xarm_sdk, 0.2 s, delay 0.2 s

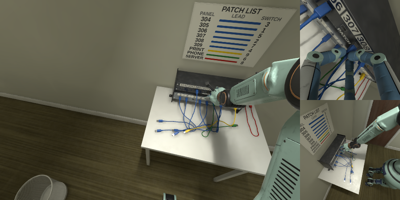R 606 -32 176, 69 -1 -72, 29 -91 30, 10, tips 0 -17 146, 4 2 140, -16 8 146. Base. Camera 47 226 758, 61 13 -78, 21 -98 0
arm.set_servo_cartesian([606.0, -31.7, 176.5, 157.7, -38.9, 32.2])
arm.set_gripper_position(59)
arm.move_thumb(0.0, -17.3, 145.8)
arm.move_index(3.6, 1.8, 140.1)
arm.move_middle(-15.7, 7.8, 145.7)
base.move(0.0, 0.0, 0.0)

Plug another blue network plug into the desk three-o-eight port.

arm.set_servo_cartesian([598.0, -31.9, 170.9, 157.7, -38.9, 32.2])
arm.set_gripper_position(123)
arm.move_thumb(0.0, -18.8, 146.3)
arm.move_index(14.8, 8.7, 145.6)
arm.move_middle(-16.7, 9.3, 146.1)
base.move(0.0, -0.1, 0.0)
